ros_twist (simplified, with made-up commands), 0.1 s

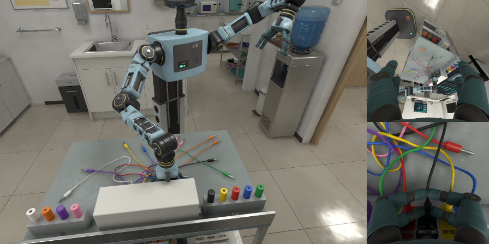R 531 -422 44, 5 -2 -100, 48 88 0, 0, tips 19 -7 106, 19 5 106, -19 11 107, -19 -12 107. L 452 227 466, -1 -41 -91, 100 -3 0, 112, tips 19 66 131, 19 -66 131, -19 -66 131, -19 66 131. Base. Camera 991 -684 734, -66 49 -57, 60 80 -1

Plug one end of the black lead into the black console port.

right_twist: {linear: {x: 0.000, y: 0.000, z: 0.000}, angular: {x: 0.00, y: 0.00, z: 0.00}}
right_gripper: {position: 0.022}
right_thumb: {thumb_x: 0.000, thumb_y: -0.021, thumb_z: -0.002}
right_index: {index_x: 0.000, index_y: 0.026, index_z: -0.002}
right_middle: {middle_x: 0.000, middle_y: 0.015, middle_z: 0.001}
right_ring: {ring_x: 0.000, ring_y: 0.000, ring_z: 0.000}
left_twist: {linear: {x: 0.000, y: 0.000, z: 0.000}, angular: {x: 0.00, y: 0.00, z: 0.00}}
left_gripper: {position: 0.112}
left_thumb: {thumb_x: 0.000, thumb_y: 0.000, thumb_z: 0.000}
left_index: {index_x: 0.000, index_y: 0.000, index_z: 0.000}
left_middle: {middle_x: 0.000, middle_y: 0.000, middle_z: 0.000}
left_ring: {ring_x: 0.000, ring_y: 0.000, ring_z: 0.000}
cmd_vel: {linear: {x: 0.003, y: -0.001}, angular: {z: 0.01}}
